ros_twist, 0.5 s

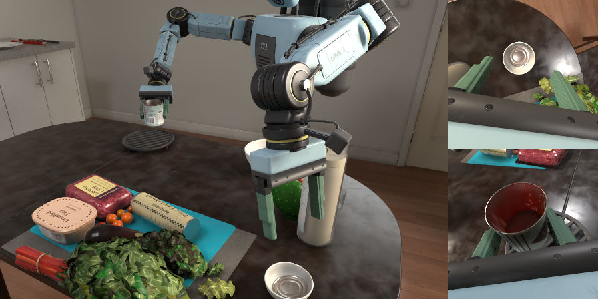R 502 -41 108, 33 82 -47, 93 -37 0, 64. L 433 685 159, -3 26 -96, 99 14 1, 88. Camera 704 1031 483, -36 -83 -43, -92 40 0

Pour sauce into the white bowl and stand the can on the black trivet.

right_twist: {linear: {x: 0.022, y: -0.032, z: -0.056}, angular: {x: 0.00, y: -0.01, z: -0.07}}
right_gripper: {position: 0.054}
left_twist: {linear: {x: 0.000, y: 0.000, z: 0.000}, angular: {x: 0.00, y: 0.00, z: 0.00}}
left_gripper: {position: 0.089}
